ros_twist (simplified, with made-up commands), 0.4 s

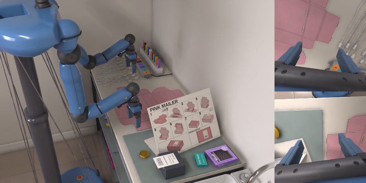R 395 -238 109, 0 0 -100, 0 100 0, 94. L 595 234 188, 0 0 -100, 0 100 0, 94. Base. Camera -192 -1546 1238, 36 76 -54, 90 -44 -2

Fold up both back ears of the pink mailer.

right_twist: {linear: {x: 0.000, y: 0.000, z: 0.000}, angular: {x: 0.00, y: 0.00, z: 0.00}}
right_gripper: {position: 0.094}
left_twist: {linear: {x: 0.000, y: 0.000, z: 0.000}, angular: {x: 0.00, y: 0.00, z: 0.00}}
left_gripper: {position: 0.094}
cmd_vel: {linear: {x: 0.077, y: 0.115}, angular: {z: -0.012}}
